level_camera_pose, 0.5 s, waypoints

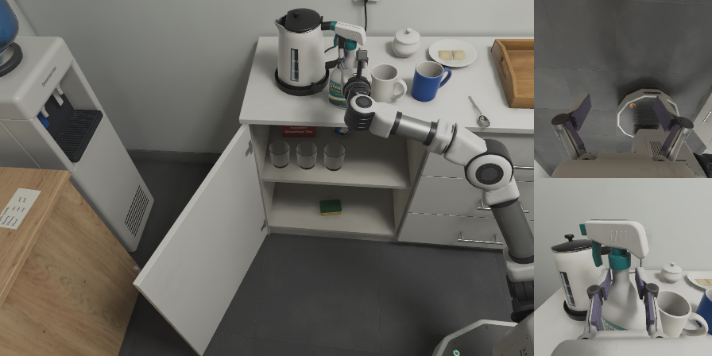R 170 683 922, 3 -3 100, 100 1 -3, 40. L 47 957 -21, 0 100 0, 14 0 99, 96. Camera 1672, -7 80 60, 100 9 0
R542671480503497600600501497040 L512739245500600500514500599096

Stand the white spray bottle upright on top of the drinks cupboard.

R542672457503497600600500497080
